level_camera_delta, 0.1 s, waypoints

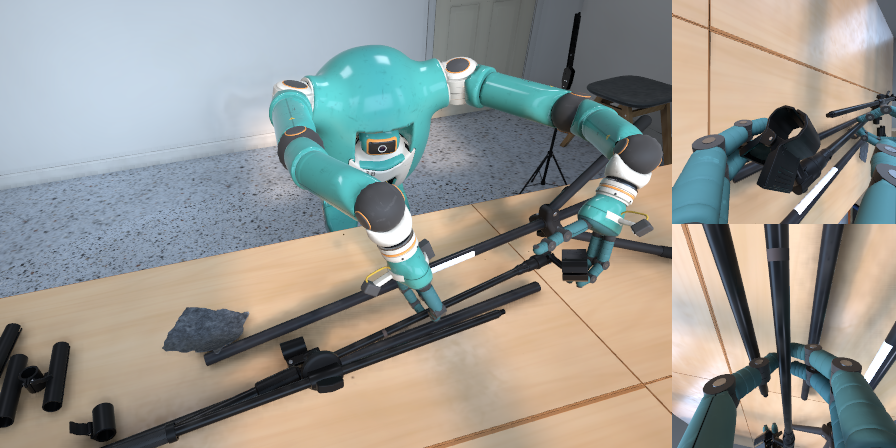R 130 579 548, 37 93 0, -40 16 90, 6, tips 0 -12 145, 12 11 145, -12 12 146. L 390 565 613, -49 76 -43, -78 -60 -17, 107, tips 0 101 129, 12 -22 146, -12 -24 147. Camera 697, -3 58 82, 100 6 0

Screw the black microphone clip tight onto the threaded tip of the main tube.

R500500501499500502494t500526485i500476486m500478490 L502494499499501499496t500499501i500500499m500508498
